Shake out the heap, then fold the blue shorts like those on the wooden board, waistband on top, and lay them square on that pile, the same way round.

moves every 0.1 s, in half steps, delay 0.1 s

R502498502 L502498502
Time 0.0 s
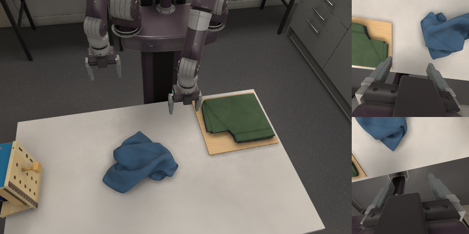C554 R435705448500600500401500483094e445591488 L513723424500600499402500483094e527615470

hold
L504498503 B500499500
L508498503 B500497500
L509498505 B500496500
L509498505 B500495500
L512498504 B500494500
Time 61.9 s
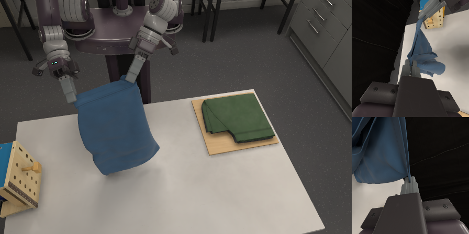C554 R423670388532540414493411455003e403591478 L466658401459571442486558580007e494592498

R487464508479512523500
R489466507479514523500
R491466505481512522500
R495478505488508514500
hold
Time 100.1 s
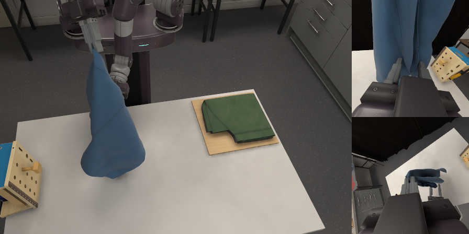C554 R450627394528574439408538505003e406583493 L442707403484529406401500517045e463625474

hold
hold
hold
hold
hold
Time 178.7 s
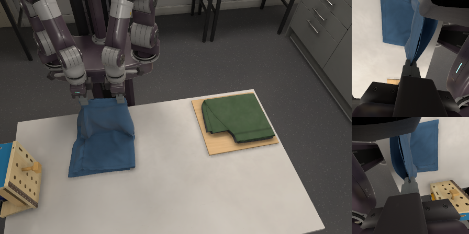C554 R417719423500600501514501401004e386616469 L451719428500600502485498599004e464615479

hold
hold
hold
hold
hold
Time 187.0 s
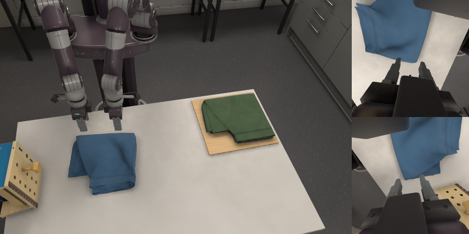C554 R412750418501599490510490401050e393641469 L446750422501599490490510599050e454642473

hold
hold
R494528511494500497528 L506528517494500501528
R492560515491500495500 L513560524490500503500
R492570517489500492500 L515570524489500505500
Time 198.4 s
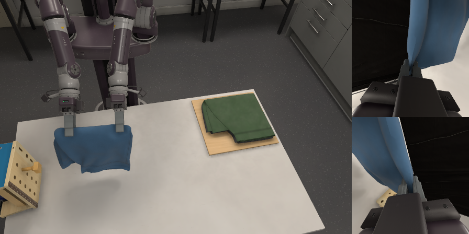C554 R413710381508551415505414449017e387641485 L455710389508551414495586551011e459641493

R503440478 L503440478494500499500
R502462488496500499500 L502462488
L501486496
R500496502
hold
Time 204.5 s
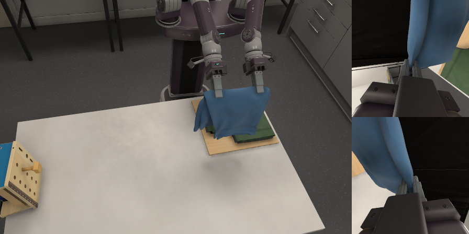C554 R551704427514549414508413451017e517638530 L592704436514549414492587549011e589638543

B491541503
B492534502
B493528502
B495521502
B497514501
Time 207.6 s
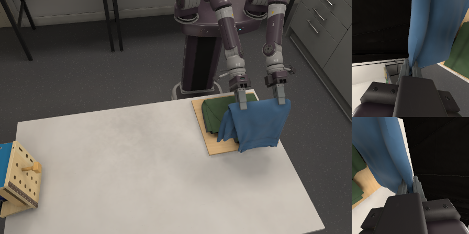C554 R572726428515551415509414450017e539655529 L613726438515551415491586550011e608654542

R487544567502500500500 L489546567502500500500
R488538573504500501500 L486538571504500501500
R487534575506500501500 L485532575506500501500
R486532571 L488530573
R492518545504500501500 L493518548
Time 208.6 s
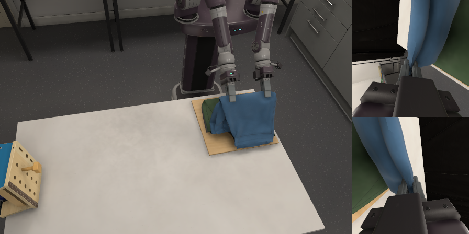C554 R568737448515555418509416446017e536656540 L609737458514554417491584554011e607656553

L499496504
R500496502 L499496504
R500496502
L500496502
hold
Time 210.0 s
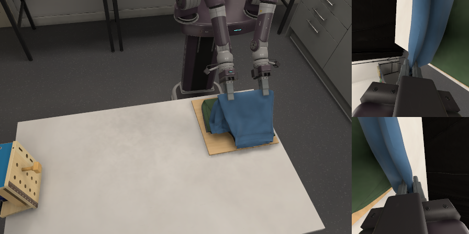C554 R567743457514557419509418444017e536657544 L607743467514557419490582556011e606656557

R488552557508500501500 L490552557508500501500e481482447
R491554549508500501500 L489554547508500501500
R492550545508500503500 L492550545506500501500
R494546542506500503500 L494546544506500501500e490520486
R495540534506500501500 L495540536508500501500e491516479
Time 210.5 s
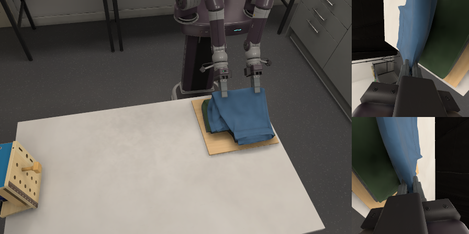C554 R564757471513562423510422439017e539660543 L605756481513561422490579561011e602657549

R494538525508500501500 L496538526508500501500
R495534522508500501500 L497534522508500501500
R498526518506500501500 L498526518506500501500
R498514512 L498514512504500501500
hold
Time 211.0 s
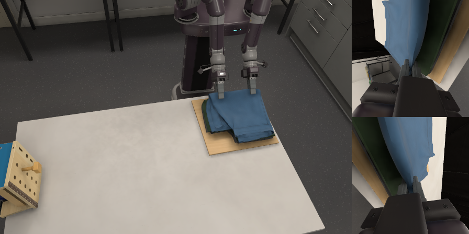C554 R563766477512567426511425434017e541663542 L604766487513566426489575565011e600661547

hold
hold
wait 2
R500500500 L500500502
hold
hold
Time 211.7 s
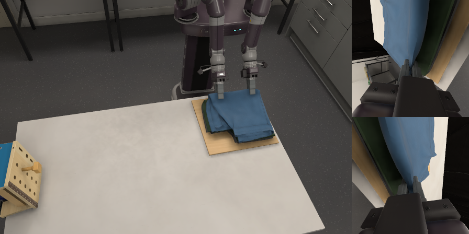C554 R563766477512567426511425434017e541664542 L604766487513567427489574566011e600661546

hold
R500504502e505500491 L500504502
R500508502500500500513e508504487 L499510504500500500519
R500508502
R499502504
hold
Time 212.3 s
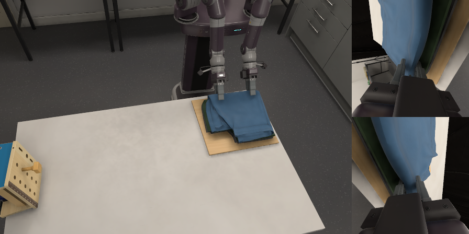C554 R563768477512567427511426434030e542664540 L604768487513567427489574566030e600662546

R500498502500500500525 L500498502500500500525
R500500502502500500500
Re503496494 L500502502502500500500
R500498502502500500500 L500500502502500500500
R499496504502500500503 L499498504504500501504
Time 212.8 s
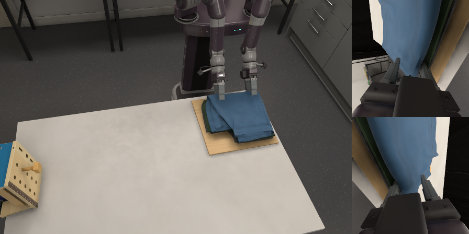C554 R563768477512568427511426433055e542663539 L604768487513567427489574567055e600662546

R498492512504500501500 L498492512504500501500
R497484520506500501500 L497488522506500501500
R494476527508500501500 L494476527506500501500
R494470531508500501500 L494470529508500501500
R494466527506500501500 L494466527508500501500
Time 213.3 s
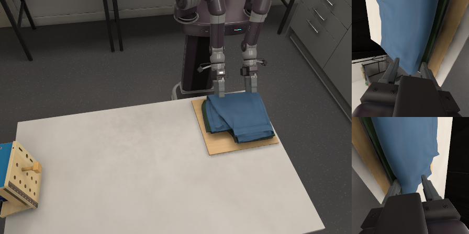C554 R562764482512571431512430430058e541657543 L603764492512571431488570570058e600656549

R497464524506500501500 L495462523506500501500
R498460518508500501500 L498458518506500501500
R498456514508500501500 L498456512506500501500
R497452508 L499452506
R500448500500500500500 L500448500
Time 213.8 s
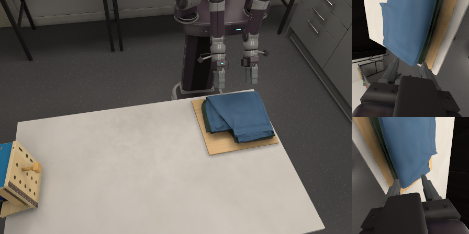C554 R561754487511575435512434426058e537646548 L602754497511575435488566574058e602644556

R501444496 L499444496
R501442494 L499442492
R502438488498500500500 L502438488498500500500
R502438486 L504436484
R503432480 L503432478
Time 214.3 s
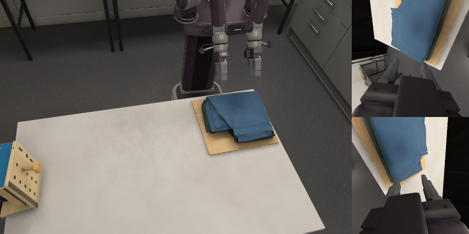C554 R562736485512575435512434426058e533634553 L602737495511575434488567574058e604632564

R503436478498500502500 L503436476
R502460484 L502458484498500500500
R501486494
hold
R500498502
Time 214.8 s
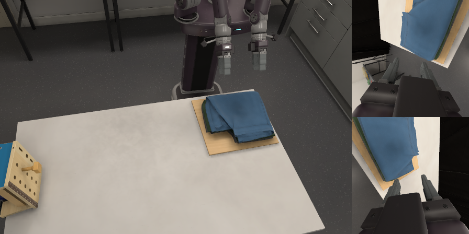C554 R562728481512574434513433427058e532629554 L603728492511574434488567573058e605627566

hold
hold
hold
hold
hold
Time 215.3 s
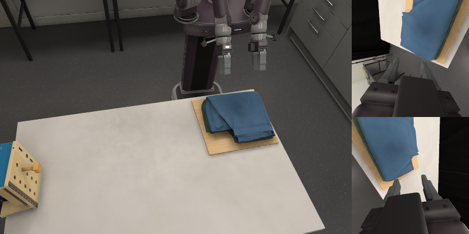C554 R562728481512574434513433427058e532629554 L603728492511574434488567573058e605627566

hold
hold
hold
hold
hold
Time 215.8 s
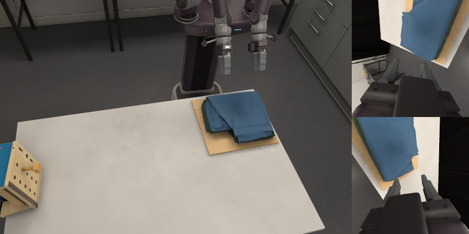C554 R562728481512574434513433427058e532629554 L603728492511574434488567573058e605627566

done
